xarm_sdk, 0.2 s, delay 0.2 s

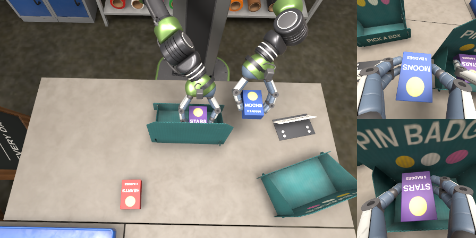R 505 30 886, 72 6 -70, 9 -100 0, 53, tips 0 -35 145, 12 35 146, -12 35 146. L 453 186 935, 71 6 -70, 9 -100 0, 53, tips 0 35 145, 12 -35 146, -12 -35 146. Base. Camera 787 -6 1596, -37 -3 -93, -11 99 1
right.set_servo_cartesian([504.7, 29.8, 885.9, -179.9, -45.9, 4.9])
right.set_gripper_position(357)
right.move_thumb(0.0, -34.7, 145.1)
right.move_index(11.5, 35.4, 146.4)
right.move_middle(-11.5, 35.4, 146.3)
left.set_servo_cartesian([453.4, 186.0, 935.0, -179.9, -45.8, 4.9])
left.set_gripper_position(358)
left.move_thumb(0.0, 35.0, 145.0)
left.move_index(11.5, -35.3, 146.3)
left.move_middle(-11.5, -35.2, 146.3)
base.move(0.0, 0.0, 0.0)

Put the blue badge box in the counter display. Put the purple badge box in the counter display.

right.set_servo_cartesian([505.5, 28.7, 831.6, -179.9, -45.9, 4.9])
right.set_gripper_position(258)
right.move_thumb(0.0, -26.0, 143.9)
right.move_index(11.5, 28.2, 145.4)
right.move_middle(-11.5, 28.1, 145.3)
left.set_servo_cartesian([453.7, 186.1, 934.9, -180.0, -45.8, 5.0])
left.set_gripper_position(259)
left.move_thumb(0.0, 26.9, 144.0)
left.move_index(11.5, -28.1, 145.3)
left.move_middle(-11.5, -27.1, 145.3)
base.move(0.1, -0.1, 0.0)
